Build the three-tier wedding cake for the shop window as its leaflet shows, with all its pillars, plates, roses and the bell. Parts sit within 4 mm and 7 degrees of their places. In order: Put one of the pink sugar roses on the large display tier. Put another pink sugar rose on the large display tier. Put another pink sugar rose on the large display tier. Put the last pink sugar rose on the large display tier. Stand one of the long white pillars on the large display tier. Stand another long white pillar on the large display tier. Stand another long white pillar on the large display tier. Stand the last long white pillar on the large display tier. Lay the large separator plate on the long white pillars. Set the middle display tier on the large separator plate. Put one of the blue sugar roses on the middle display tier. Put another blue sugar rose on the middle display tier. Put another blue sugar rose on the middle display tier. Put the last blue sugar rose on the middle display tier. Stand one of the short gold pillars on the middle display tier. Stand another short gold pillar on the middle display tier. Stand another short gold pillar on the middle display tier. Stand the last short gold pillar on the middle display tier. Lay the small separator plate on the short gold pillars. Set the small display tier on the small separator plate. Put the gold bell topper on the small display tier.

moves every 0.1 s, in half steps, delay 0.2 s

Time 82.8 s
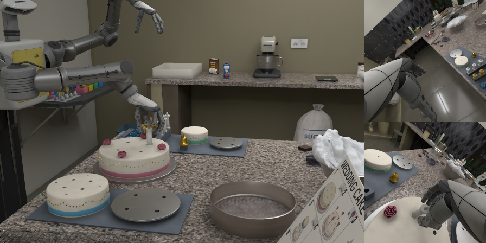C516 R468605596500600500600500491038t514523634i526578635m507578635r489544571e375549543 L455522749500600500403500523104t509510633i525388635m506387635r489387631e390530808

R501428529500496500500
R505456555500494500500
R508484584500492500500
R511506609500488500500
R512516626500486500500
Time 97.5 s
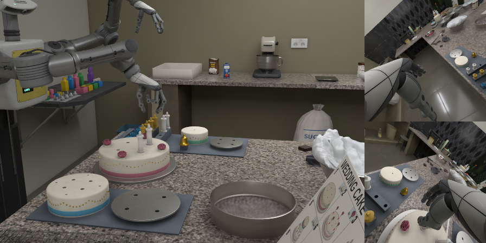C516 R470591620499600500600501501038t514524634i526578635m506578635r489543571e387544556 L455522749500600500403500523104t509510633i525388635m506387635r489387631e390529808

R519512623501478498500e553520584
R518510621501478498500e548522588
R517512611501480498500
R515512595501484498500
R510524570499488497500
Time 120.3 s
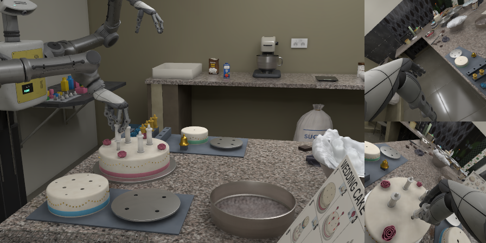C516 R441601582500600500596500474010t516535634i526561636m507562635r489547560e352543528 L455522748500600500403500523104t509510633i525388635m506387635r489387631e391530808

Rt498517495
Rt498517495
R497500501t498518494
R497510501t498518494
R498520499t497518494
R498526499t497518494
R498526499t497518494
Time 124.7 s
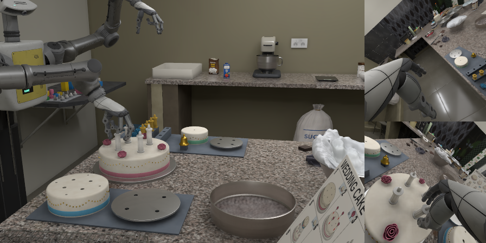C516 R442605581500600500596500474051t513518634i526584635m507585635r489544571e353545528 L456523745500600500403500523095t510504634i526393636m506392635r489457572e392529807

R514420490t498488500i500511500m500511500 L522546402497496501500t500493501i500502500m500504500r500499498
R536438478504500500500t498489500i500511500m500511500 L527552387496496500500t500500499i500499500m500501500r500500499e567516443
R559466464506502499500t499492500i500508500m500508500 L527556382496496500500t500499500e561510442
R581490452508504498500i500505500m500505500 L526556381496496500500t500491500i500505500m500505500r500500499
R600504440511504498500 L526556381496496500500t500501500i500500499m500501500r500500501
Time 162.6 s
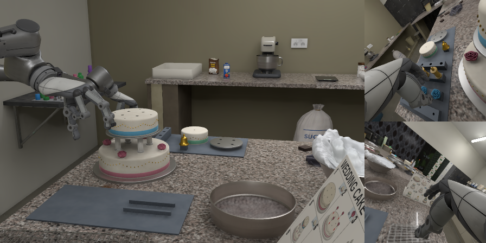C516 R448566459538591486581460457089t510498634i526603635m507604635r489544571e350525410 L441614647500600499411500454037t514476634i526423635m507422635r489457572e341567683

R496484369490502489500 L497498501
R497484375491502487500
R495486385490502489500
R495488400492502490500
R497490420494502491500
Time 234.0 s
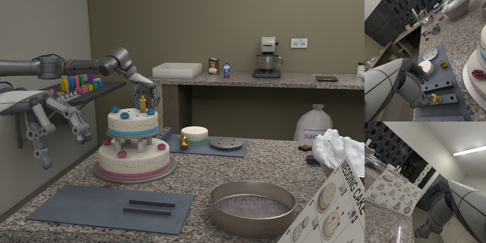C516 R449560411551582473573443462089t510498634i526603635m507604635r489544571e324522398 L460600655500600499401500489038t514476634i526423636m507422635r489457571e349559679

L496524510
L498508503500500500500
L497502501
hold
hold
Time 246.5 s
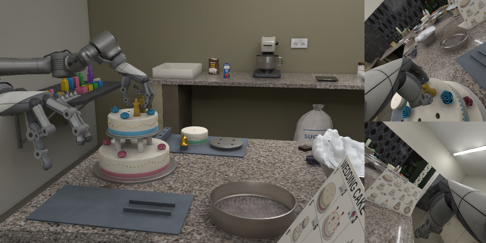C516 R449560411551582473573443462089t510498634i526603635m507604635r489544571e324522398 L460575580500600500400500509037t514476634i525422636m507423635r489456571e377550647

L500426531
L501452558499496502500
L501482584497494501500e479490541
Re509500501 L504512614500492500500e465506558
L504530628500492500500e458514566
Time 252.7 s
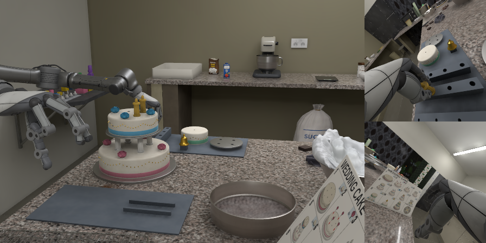C516 R449560411551582473573443462089t510498634i526603635m507604635r489544571e324522397 L463621671500600499401500488010t516465634i527439636m507437635r489456567e349569677

L498486499t502485495r500499497
L498472499t502485495r500499497
L497448501t502484495i498511496m499506497r500499497e509470501
L497424498t502484495
L495400490500498500500t502483495m499507497r500499499
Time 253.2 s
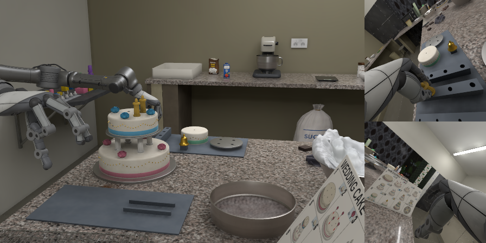C516 R449560411551582473573443462089t510498634i526603635m507604635r489544571e324522397 L463617671500600499401500488010t516465634i526439637m507438635r489455562e349566678

L493390474500496500500t502482495r500499499
L488396445502492501500t502482494i497511495
L483410415501490503500t502482494
L479418394499488502500t502482494
L478422389500488500500t502483494e532472475
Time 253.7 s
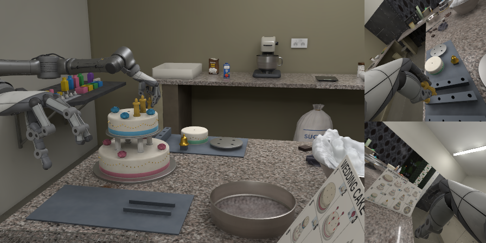C516 R449560411551582473573443462089t510498634i526603635m507604635r489544571e324522397 L462593663500600500401500484009t516464634i527439636m506438635r489454560e350555678

L478424386500486500500t502483494i496512496e539466468
L475424387499486502500t502483494
L476422385499486502500t502483494
L478424386499488502500t502483494
L478432386501488503500t502483494i498513495
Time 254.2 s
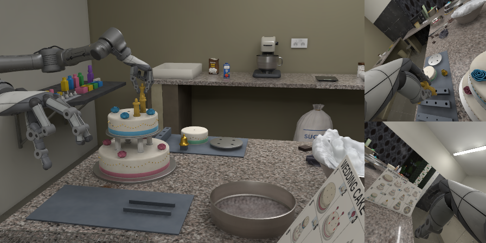C516 R449560411551582473573443462089t510498634i526603635m507604635r489544571e324522397 L456573634501600500404500472009t516464634i526438636m506438635r489454560e359547671

L477444388501486503500t501483494
L478470396500488500500t501483494
L481496410500490500500t501483494e538494444
L486524436500492500500t501483494
L488538459499494502500t501483494
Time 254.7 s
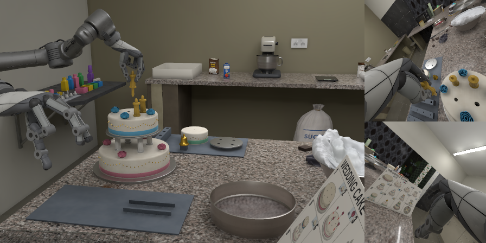C516 R449561411551582473573443462089t510498634i526603635m507604635r489544571e325522397 L452560606500600500408500462009t516464634i527439636m506439635r489454560e371542657

L492538479t501483494
L495526492t501483494
L497510498500500500500t501483494
Lt501483494
Lt501483495
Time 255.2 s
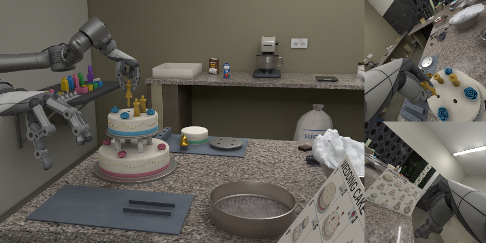C516 R449560411551582473573443462089t510498634i526603635m507604635r489544571e324522397 L450568598500600500409500458009t516464634i527439636m506439635r489454560e373546653

Lt501483495
L498500503t501483495
Lt501482494
L497500505t501482494
L497500505t501482494
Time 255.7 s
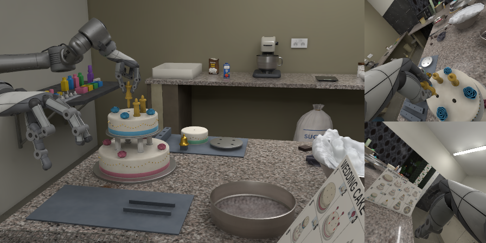C516 R449560411551582473573443462089t510498634i526603635m507604635r489544571e324522397 L450568597499600500409500458009t516464634i527439636m506439635r489454560e373546653

L497500505t501482494i496513495
Lt501482494
Lt501482494
Lt501482494
L496500502t501482495m500505498
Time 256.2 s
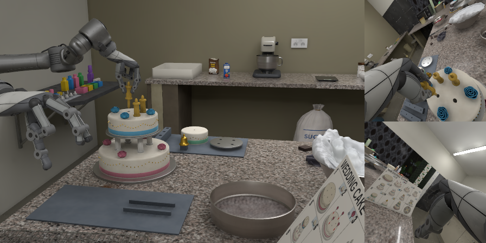C516 R449560411551582473573443462089t510498634i526603635m507604635r489544571e324522397 L450568598499600500409500458009t516464634i526439636m506439635r489454560e373546654

L496506502t501482495
L493512503t501482495
L496516502t501482494
L496516502t501482494
L498514503t501482494
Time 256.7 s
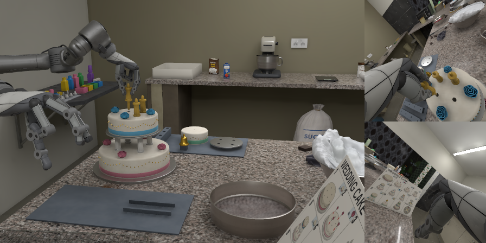C516 R449560411551582474573443462089t510498634i526603635m507604635r489544571e324522397 L450571598499600500409500458009t516464635i526439636m506438635r489454560e373548654

L496510502t501483494
Lt501483494
Lt501483494
L499498502t501483494
Lt501483494
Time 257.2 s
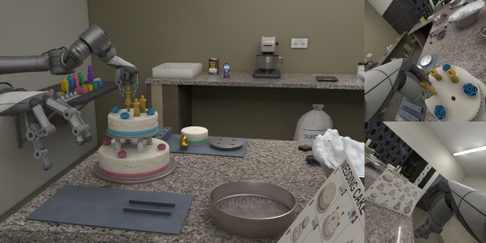C516 R449560411551582474573443462089t510498634i526603635m507604635r489544571e324522397 L450573598500600500409500458009t516464634i526439636m506438635r489454560e372549655

L498502503t501483495
L496512502t501483495
L496522502t501483495
L497526501t501482495
L499524502t501482494
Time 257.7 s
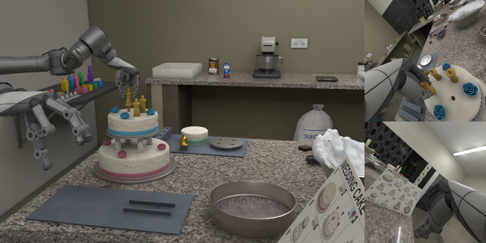C516 R449560411551582473573443462089t510498634i526603635m507604635r489544571e324522397 L450576598499600500409500458009t516464634i526439636m506439635r489454560e372551655

L498522503t501482494
L496516502t501482494
L496508502499500497500t501483494
Lt501482494
Lt501482494
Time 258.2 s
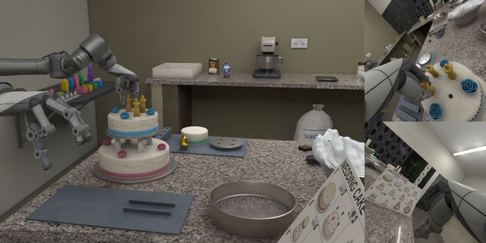C516 R449560411551582474573443462089t510498634i526603635m507604635r489544571e324522397 L450580598500600500409500458009t516464635i526439636m506439635r489454560e372554655

Lt500482494
Lt500489497i498508497m500503499
Lt500498500i500501500m500501500
Lt500501500i500499500m500499500
L499502502
Li500499500m500498500
Lt500500499i500499500
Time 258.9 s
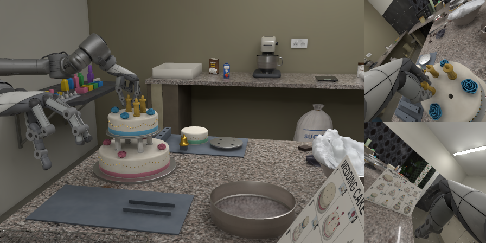C516 R449560411551582473573443462089t510498634i526603635m507604635r489544571e325522397 L450581598500600500409500458013t516467635i526438636m506438635r489454560e371554655

Lt500503500i500495500m500495500
Lt499507499i499490499m500492500r500502504
Lt499509499i499488499m500489500r500503507
Lt499509499i499489499m501490500r500503507
Lt499505500r500501506
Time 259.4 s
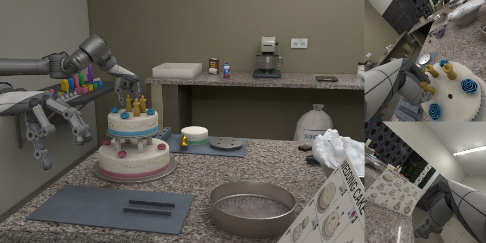C516 R449560411551582474573443462089t510498634i526603635m507604635r489544571e324522397 L450581598500600500409500458027t515472634i526429636m506429635r489456564e372554655

Lt500501500i500497500r500500505
hold
Lt500499500
hold
hold
hold
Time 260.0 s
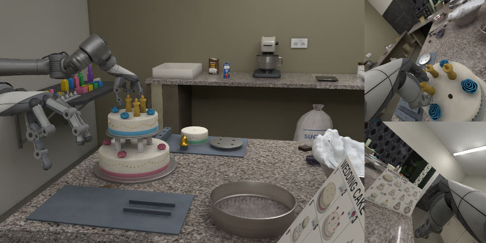C516 R449560411551582473573443462089t510498634i526603635m507604635r489544571e324522397 L450581598500600500409500458038t514476634i525422635m507423635r489457571e372554655

hold
L497498501
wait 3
L496486502t500501500i500499500m500498500
L496470502
L496446502e507466493
L498428503e508454491
L500424512
L502434523
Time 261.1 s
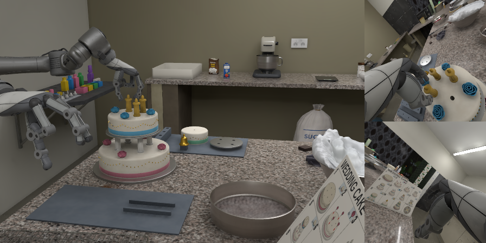C516 R449560411551582473573443462089t510498634i526603635m507604635r489544571e324522397 L450571598501600500409501458040t514477634i525421635m507421635r489457571e372548655

L505460544
L509492567
L515524592
L519544612500498500500
L521554620e460520552
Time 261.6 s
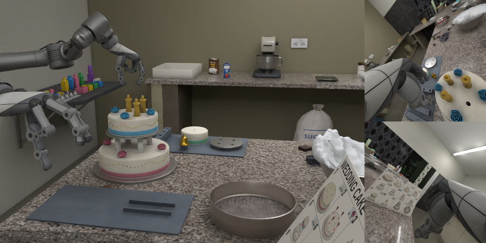C516 R449560411551582474573443462089t510498634i526603635m507604635r489544571e325522397 L452564611500600500409500458040t514477634i525421635m507421635r489457571e368544660

L520558624500498500500
L520558624
L522558625500498500500
L522558625
L522560625501498498500
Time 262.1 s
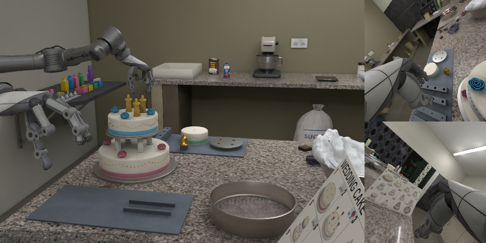C516 R449560411551582473573443462089t510498634i526603635m507604635r489544571e324522397 L458579642499600500410499457040t514477634i525421635m507421635r489457571e358550672

L520560624
L520558622499498497500e489516510
L518554609499498497500
L515550592
L510552566501498498500
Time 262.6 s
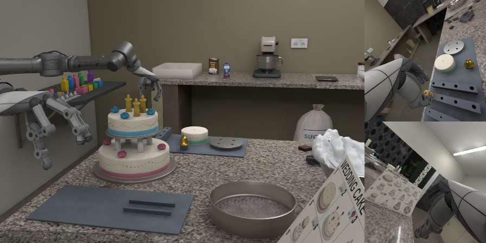C516 R449560411551582473573443462089t510498634i526603635m507604635r489544571e324522397 L464594674499600499410499456040t514477634i525421635m507421635r489457571e353555676

L506548542
L503538521
L500524512
L498510503
hold
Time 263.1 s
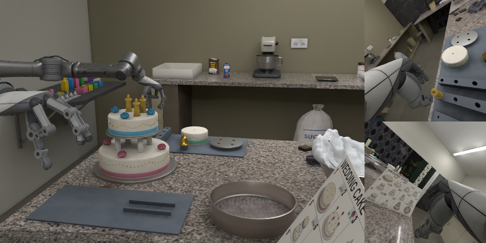C516 R449560411551582473573443462089t510498634i526603635m507604635r489544571e324522397 L466605685499600500411499455040t514477634i525421635m507421635r489457571e353560675

hold
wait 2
L498498499
L499498497
hold
hold
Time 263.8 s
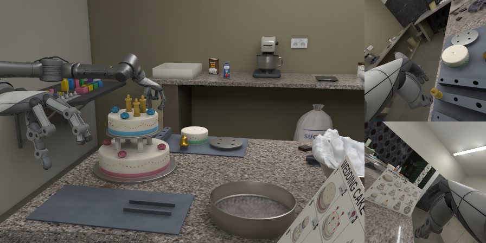C516 R449560411551582473573443462089t510498634i526603635m507604635r489544571e324522397 L466606685500600500411499455040t514477634i525421635m507421635r489457571e353560675

hold
L498514499
L498530499
L498544499
L497546501501498498500
L497542501
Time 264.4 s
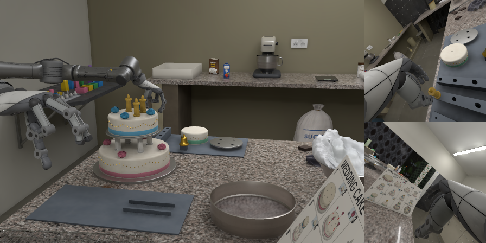C516 R449560411551582473573443462089t510498634i526603635m507604635r489544571e324522397 L466611684499600500411499455040t514477634i525421635m507421635r489457571e354563674

L497536501
L497528501
L497520501
L497510501500500500500
hold
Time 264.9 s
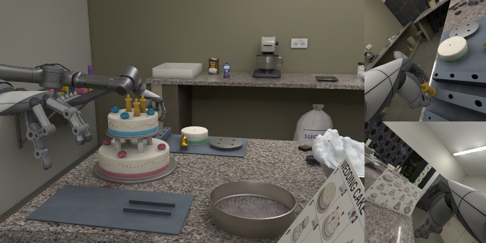C516 R449560411551582473573443462089t510498634i526603635m507604635r489544571e324522397 L466620684500600500411500455040t514477634i525421635m507421635r489457571e353568673

hold
Lt500499500i500501500m500501500
Lt501496500i500505500m500504500
hold
Li500505500m500504500
Lt500497500i500505500m500504500
Li500505500m500504500
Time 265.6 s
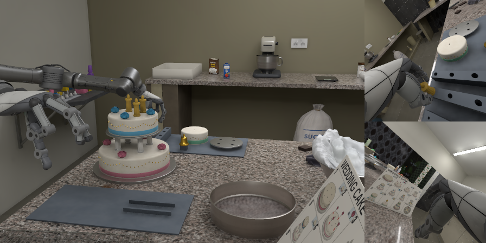C516 R449560411551582473573443462089t510498634i526603635m507604635r489544571e324522397 L466621684500600500411500455033t515474634i525426635m507424635r489457571e354568673

Lt500497500i500505500m500504500
Li500505500m500504500
Lt500497500i500505500m500504500
Li500505500m500504500
Lt500497500i500505500m500504500
